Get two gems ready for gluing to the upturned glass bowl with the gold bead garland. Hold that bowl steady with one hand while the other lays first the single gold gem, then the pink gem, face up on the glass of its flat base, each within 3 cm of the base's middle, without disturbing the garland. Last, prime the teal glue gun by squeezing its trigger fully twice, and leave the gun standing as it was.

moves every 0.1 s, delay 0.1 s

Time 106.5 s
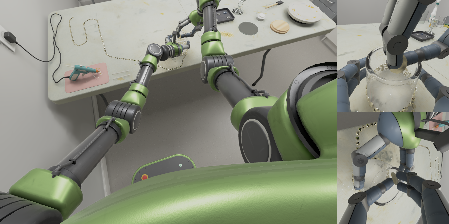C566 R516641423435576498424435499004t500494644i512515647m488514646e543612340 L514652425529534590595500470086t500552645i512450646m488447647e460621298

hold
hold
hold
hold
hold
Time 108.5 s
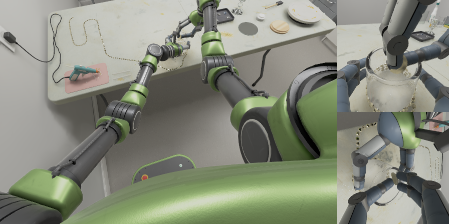C566 R516641423435576498424435499004t500494644i512515647m488514646e543612340 L514652425529534590595500470086t500552645i512450646m488447647e460621298

hold
hold
hold
hold
hold
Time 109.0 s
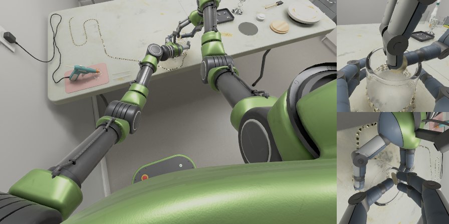C566 R516641423435576498424435499004t500494644i512515647m488514646e543612340 L514652425529534590595500470086t500552645i512450646m488447647e460621298

hold
hold
hold
hold
hold
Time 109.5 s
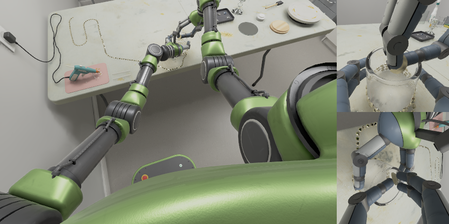C566 R516641423435576498424435499004t500494644i512515647m488514646e543612340 L514652425529534590595500470086t500552645i512450646m488447647e460621298

hold
hold
hold
hold
hold
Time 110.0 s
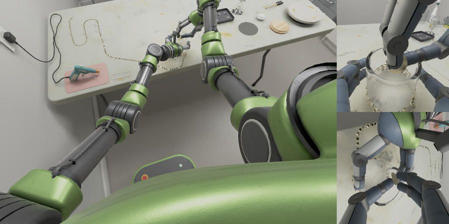C566 R516641423435576498424435499004t500494644i512515647m488514646e543612340 L514652425529534590595500470086t500552645i512450646m488447647e460621298

hold
hold
R502498499501501499500
R504498499
R508498498
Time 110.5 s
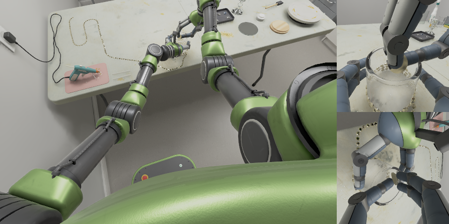C566 R517641423436577499423436499004t500493644i512515647m488514646e543612340 L514652425529534590595500470086t500552645i512450646m488447647e460621298

R510497498
R512497499
R512497499
R510498499m500500501
R508498499
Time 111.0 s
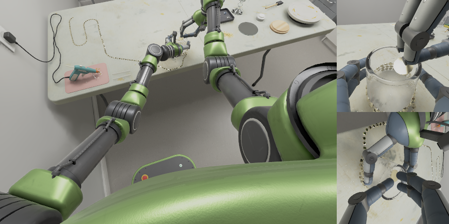C566 R521640423436577500423436499004t500493644i512515647m488515646e545612340 L514652425529534590595500470086t500552645i512450646m488447647e460621298

hold
hold
hold
hold
hold
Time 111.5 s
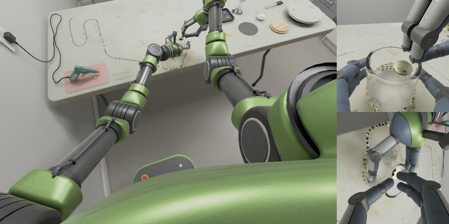C566 R523640423436577500423436499004t500493644i512515647m488515647e546612340 L514652425529534590595500470086t500552645i512450646m488447647e460621298

hold
hold
hold
hold
hold
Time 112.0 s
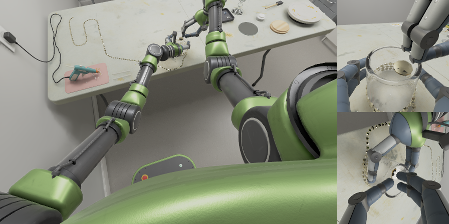C566 R523640423436577500423436499004t500493644i512515647m488515647e546612340 L514652425529534590595500470086t500552645i512450646m488447647e460621298

hold
hold
hold
hold
hold
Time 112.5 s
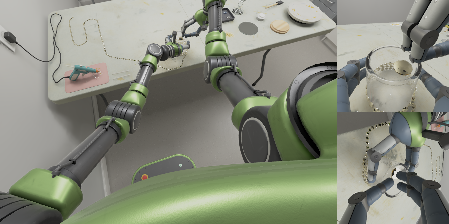C566 R523640423436577500423436499004t500493644i512515647m488515647e546612340 L514652425529534590595500470086t500552645i512450646m488447647e460621298

hold
hold
hold
hold
hold
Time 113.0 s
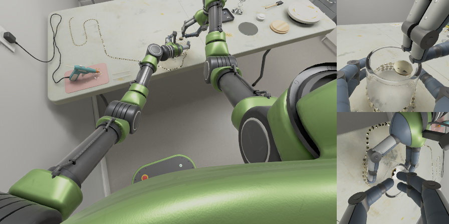C566 R523640423436577500423436499004t500493644i512515647m488515647e546612340 L514652425529534590595500470086t500552645i512450646m488447647e460621298

hold
hold
hold
hold
hold
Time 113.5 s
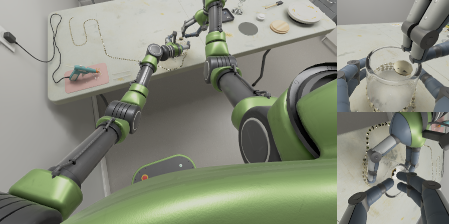C566 R523640423436577500423436499004t500493644i512515647m488515647e546612340 L514652425529534590595500470086t500552645i512450646m488447647e460621298

hold
hold
hold
hold
hold
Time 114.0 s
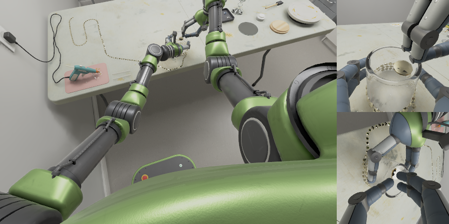C566 R523640423436577500423436499004t500493644i512515647m488515647e546612340 L514652425529534590595500470086t500552645i512450646m488447647e460621298

hold
hold
Lt500490500m500508500
hold
hold
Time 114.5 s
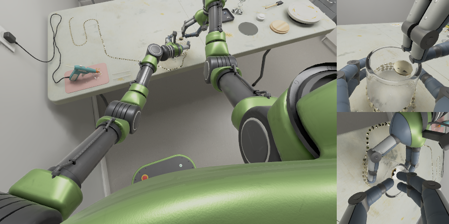C566 R523640423436577500423436499004t500493644i512515647m488515647e546612340 L514652425529534590595500470086t500552645i512450646m488447647e460621298

hold
R504497498500501503500
R508495498500503506500
R516493498500505511500
R522491498501507514500
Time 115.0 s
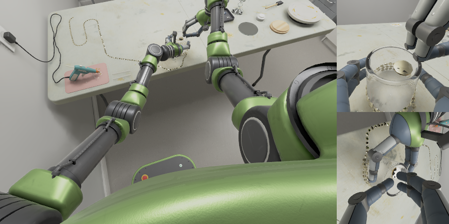C566 R524639423433574501426433501004t500493644i512515647m488515647e547613340 L514652425529534590595500470086t500552645i512450646m488447646e460621298

R526492498501509516500
R527494498502512515500
R526498498502515514500
R525501497503517512500
R524503497502519510500
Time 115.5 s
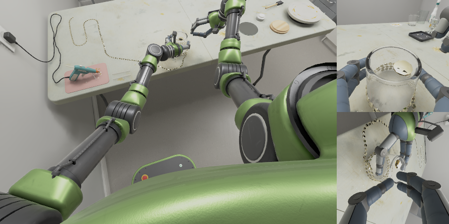C566 R534637423420559514442419509004t500493644i512515647m488515647e556617336 L514652425529534590595500470086t500552645i512450646m488447646e459621298

R524504497502519509500
R526506494502520508500
R530508491502520506500
R536512485501521504500
R540514482500521501500
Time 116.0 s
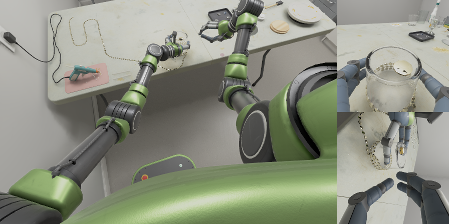C566 R546640421422549539456413521004t500493644i512515647m488515647e562627326 L514652426529534590595500470086t500551645i512450646m488447646e459621298

R543517479500522500500
R543518478500522499500
R543518477500522499500
R543518477499522499500
R544518478499522499500
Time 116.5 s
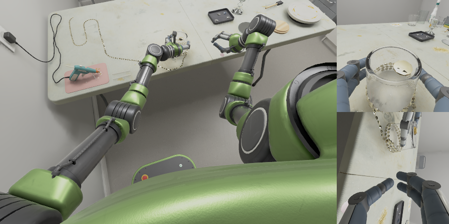C566 R564647414437549561465413534004t500493644i512515647m488515647e565638312 L514652426529534590595500470086t500552645i512450646m488447646e459621298

R543518479499522499500
R538519481498521499500
R532520485497521498500
R520521492496520498500
R510522498495518497500
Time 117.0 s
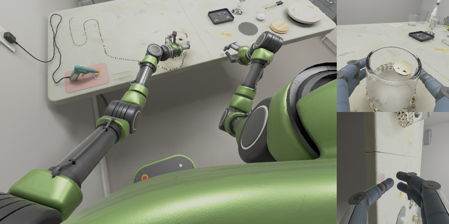C566 R581656406462552576477415547004t500493644i512515647m488515647e564645300 L514652426529534590595500470086t500551645i512450646m488447646e459621298

R501519502495515497500
R498515503495511497500
hold
hold
hold
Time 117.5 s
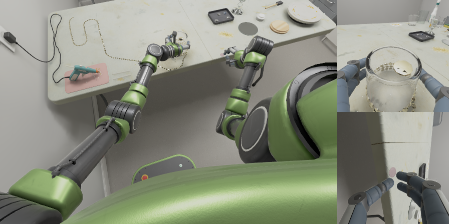C566 R582663407475557578482418555004t500493644i512515647m488515647e562646299 L514652426529534590595500470086t500552645i512450646m488447646e459621298

hold
hold
hold
hold
Rt500499501i500498500m500498500
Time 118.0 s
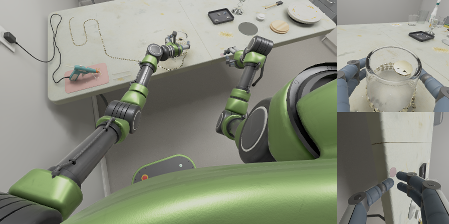C566 R582663407475558578482418555004t500493644i512515647m488515647e562646299 L514652426529534590595500470086t500552645i512450646m488447646e459621298

Rt500492501i500496500m500497500
Rt500489502
Rt500484505i500498500
Rt500484504
Rt500484503
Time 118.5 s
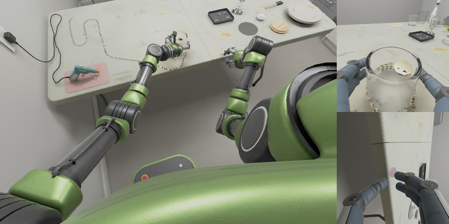C566 R582663407475558578482418555017t500477648i512511647m488512647e562646299 L514652426529534590595500470086t500552645i512450646m488447646e459621298

Rt500484502
Rt500484501
Rt500486500
Rt500488499
Rt500489498
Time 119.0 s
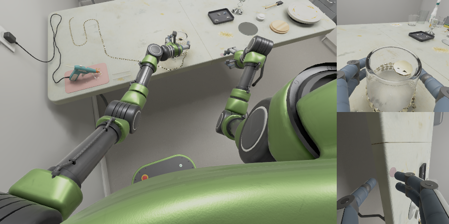C566 R582663407475558578482418555039t500455650i512511647m488512647e562646299 L514652426529534590595500470086t500552645i512450646m488447646e459621298

Rt500489498
Rt500490498
Rt500490497
Rt500492498
hold
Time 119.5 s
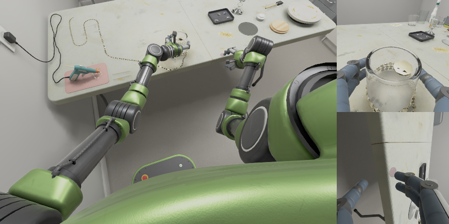C566 R582663407475558578482418555053t500441647i512511647m488512647e562646299 L514652426529534590595500470086t500552645i512450646m488447646e459621298

Rt500498499
hold
hold
hold
hold
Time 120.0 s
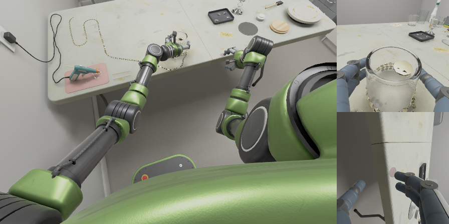C566 R582663407475558578482418555056t500438645i512511647m488512647e562646299 L514652426529534590595500470086t500552645i512450646m488447646e459621298

hold
hold
hold
R498501502
R496503506
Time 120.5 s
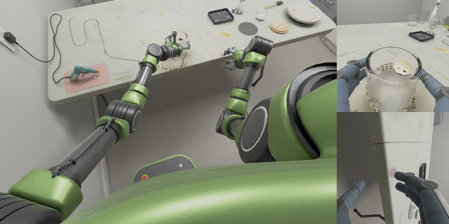C566 R582663407475558578482418555056t500438645i512511647m488512647e562646299 L514652426529534590595500470086t500552645i512450646m488447646e459621298

R494507512
R493509516
R493509515
R495507511
R497504505
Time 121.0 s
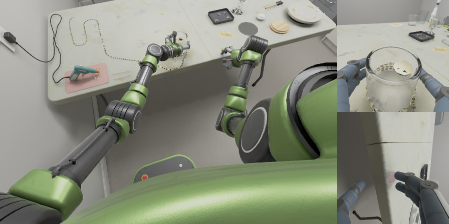C566 R580666413475558578482418555056t500438645i512511647m488512647e561645302 L514652426529534590595500470086t500552645i512450646m488447646e459621298

hold
R499500500
hold
hold
hold
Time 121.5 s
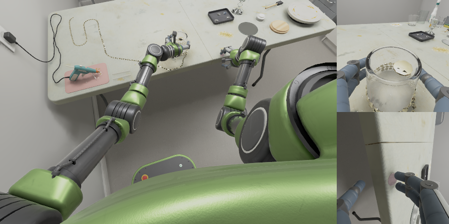C566 R580667414475558578482418555056t500438645i512511647m488512647e561644302 L514652426529534590595500470086t500552645i512450646m488447646e459621298

hold
hold
hold
hold
R499500499
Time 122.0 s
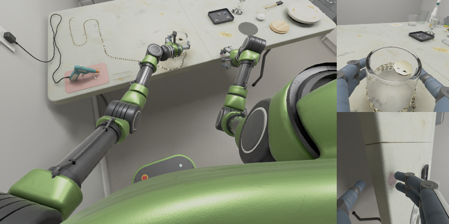C566 R580667414475558578482418555056t500438645i512511647m488512647e561644302 L514652426529534590595500470086t500552645i512450646m488447646e459621298

R499501499
R499503499
R500504499
R500504499
R500504498i500499500
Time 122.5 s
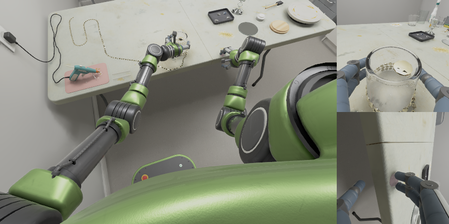C566 R580668414475557578482418555057t500438645i512513647m488512647e561645302 L514652426529534590595500470086t500552645i512450646m488447646e459621298

R499499499i500497499m500498499
R499498499i500495499
Ri500493498m500495498
Ri500492498m500495498
Ri500492498
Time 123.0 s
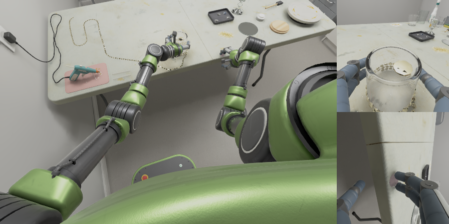C566 R579668414475557578482418554055t500438645i512511647m488510646e561645302 L514652426529534590595500470086t500552645i512450646m488447646e459621298

hold
hold
hold
hold
hold
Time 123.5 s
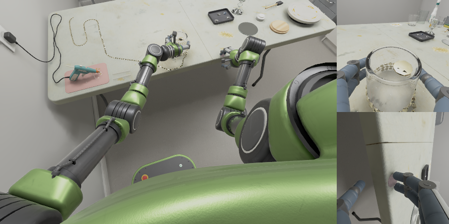C566 R580668414475557578482418554053t500438645i512509646m488509645e561645302 L514652426529534590595500470086t500552645i512450646m488447646e460621298

hold
hold
hold
hold
hold
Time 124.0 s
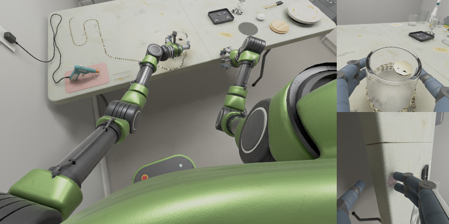C566 R580668414475557578482418554053t500438645i512509646m488509645e561645302 L514652426529534590595500470086t500552645i512450646m488447646e460621298

hold
hold
hold
hold
hold
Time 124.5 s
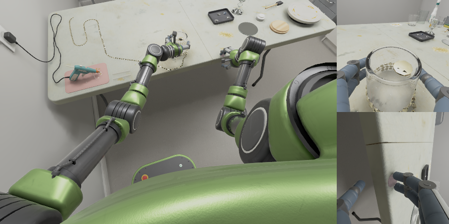C566 R580668414475557578482418554053t500438645i512509646m488509645e561645302 L514652426529534590595500470086t500552645i512450646m488447646e460621298

hold
hold
hold
hold
hold
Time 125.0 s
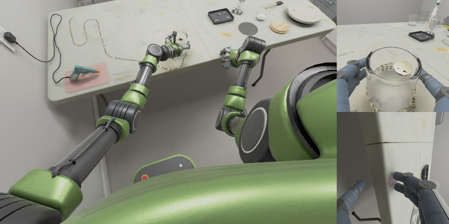C566 R580668414475557578482418554053t500438645i512509646m488509645e561645302 L514652426529534590595500470086t500552645i512450646m488447646e460621298

hold
hold
hold
R501501494501501501500t500503500i500501500m500503501
R502501491502501501500t500506500
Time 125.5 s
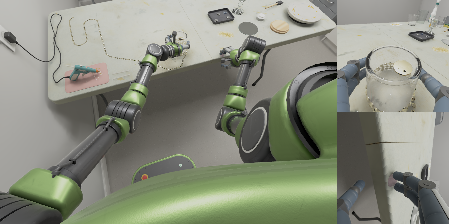C566 R580668414475557578482418554053t500439645i512509646m488509646e561645302 L514652426529534590595500470086t500552645i512450646m488447646e460621298

R502501491503500501500
R501500495504500501500t500506500i500499500
R501500497504500501500t500506500i500499500
R500500498504500502500t500506500
R500500499504500502500t500506500
